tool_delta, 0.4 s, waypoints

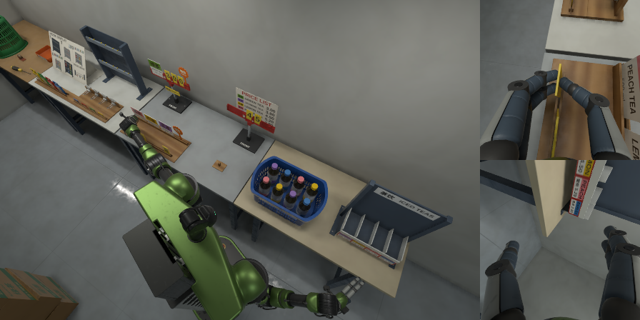R 517 1333 89, 83 39 40, 16 -85 50, 126, tips 0 -75 146, 12 74 147, -12 74 147. L -790 1367 1102, -61 74 27, 47 7 88, 0, tips 0 7 145, 12 -10 146, -12 -9 146. Base. Camera 1442, -1 86 52, 100 1 0

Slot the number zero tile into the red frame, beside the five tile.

R500500500500500500500i500500500m500500500 L549504432502505499501t500486492i500512495m500512494 B500500500
